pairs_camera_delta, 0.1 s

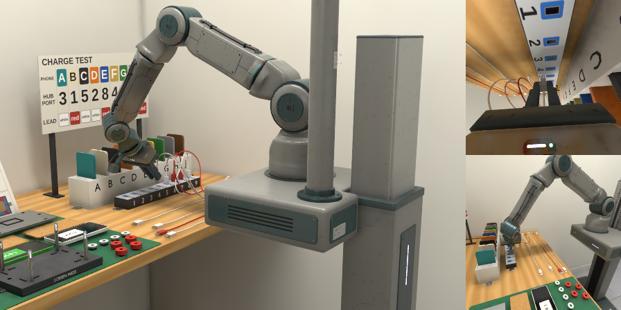R -237 61 1853, 39 62 68, -82 -11 57, 15. Base. Camera 503, 0 -98 -20

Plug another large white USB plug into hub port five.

position x=+0 y=+0 z=+13 grip=-15 | base forward=+0 left=+0 turn_left=+0.0
